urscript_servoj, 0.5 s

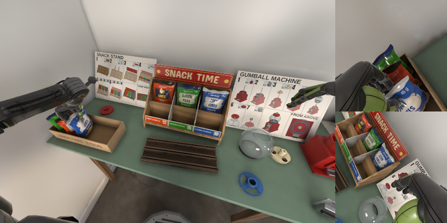R joints 111 85 -77 120 -77 81 -169, 378 -322 337, 0 1 -100, 89 46 0, 96, tips 15 -12 123, 21 106 124, 4 106 125, -13 107 122, -28 104 102. L joints 78 71 -85 98 48 -99 110, 455 509 123, 0 5 -100, -11 -99 -5, 5, tips 17 -35 126, 22 -55 126, 4 -55 125, -12 -57 122, -28 -62 110. Torso joints 462. Base. Head 9 45. Camera 102 13 583, 70 11 -71, 16 -99 0
servoj([1.9294, 1.4909, -1.3429, 2.0904, -1.3481, 1.4149, -2.9423]) # right
rq_move(0) # right
set_thumb([0.015, -0.012, 0.123]) # right
set_index([0.021, 0.106, 0.124]) # right
set_middle([0.004, 0.106, 0.125]) # right
set_ring([-0.013, 0.107, 0.122]) # right
set_little([-0.028, 0.104, 0.102]) # right
servoj([1.3565, 1.2367, -1.4839, 1.7117, 0.8374, -1.7283, 1.9218]) # left
rq_move(242) # left
set_thumb([0.017, -0.035, 0.126]) # left
set_index([0.022, -0.055, 0.126]) # left
set_middle([0.004, -0.055, 0.125]) # left
set_ring([-0.012, -0.057, 0.122]) # left
set_little([-0.028, -0.062, 0.110]) # left
set_torso([0.462])
set_base([0.000, 0.000, 0.0000])
set_head([0.1578, 0.7871])

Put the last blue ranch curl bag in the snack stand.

servoj([1.9302, 1.4905, -1.3422, 2.0898, -1.3475, 1.4161, -2.9423]) # right
servoj([1.5376, 1.2619, -1.4447, 1.7478, 0.8942, -1.8593, 1.7620]) # left
rq_move(255) # left
set_thumb([0.017, -0.041, 0.124]) # left
set_index([0.021, -0.052, 0.125]) # left
set_middle([0.004, -0.053, 0.123]) # left
set_ring([-0.012, -0.058, 0.122]) # left
set_little([-0.027, -0.063, 0.109]) # left
set_base([0.000, 0.000, 0.0001])
